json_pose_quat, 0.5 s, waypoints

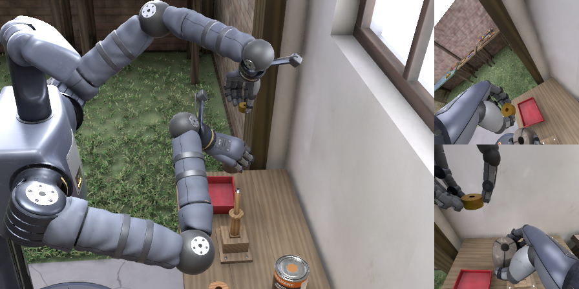R 524 110 278, 20 53 -82, 94 -35 0, 52, tips 15 12 124, 21 78 126, 4 79 126, -12 72 122, -27 74 109. L 560 163 407, -1 0 -100, 8 -100 0, 24, tips 14 -27 124, 21 -65 125, 4 -67 125, -12 -61 122, -28 -62 110. Base. Camera 294 -1014 1117, 13 81 -57, 99 -13 4
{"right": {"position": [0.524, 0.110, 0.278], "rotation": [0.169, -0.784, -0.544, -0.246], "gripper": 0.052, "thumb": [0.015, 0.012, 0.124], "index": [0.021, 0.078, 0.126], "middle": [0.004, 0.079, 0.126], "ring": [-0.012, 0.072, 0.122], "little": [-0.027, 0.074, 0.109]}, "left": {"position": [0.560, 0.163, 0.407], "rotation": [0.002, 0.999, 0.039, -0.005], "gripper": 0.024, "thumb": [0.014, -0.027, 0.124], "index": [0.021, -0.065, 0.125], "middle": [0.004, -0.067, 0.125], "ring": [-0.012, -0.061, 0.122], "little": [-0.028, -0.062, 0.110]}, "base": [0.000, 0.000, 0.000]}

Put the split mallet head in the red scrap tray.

{"right": {"position": [0.506, 0.243, 0.135], "rotation": [0.182, -0.758, -0.579, -0.239], "gripper": 0.037, "thumb": [0.016, 0.029, 0.122], "index": [0.021, 0.068, 0.124], "middle": [0.004, 0.072, 0.124], "little": [-0.027, 0.075, 0.109]}, "left": {"position": [0.560, 0.163, 0.408], "gripper": 0.010, "thumb": [0.015, -0.039, 0.122], "index": [0.020, -0.058, 0.123], "middle": [0.004, -0.062, 0.124]}}
